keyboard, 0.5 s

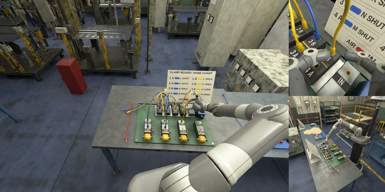R 351 795 714, -51 51 69, 77 -9 63, 28, tips 0 -27 159, 30 122 159, 0 24 160, -30 124 157. Base. Head -13 45. Camera 904, 0 71 70, 100 0 0

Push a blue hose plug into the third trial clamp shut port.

> d77 r72 s48 k13 e2 l10 thumb 0 2 -1 index 0 1 -1 middle 0 -2 0
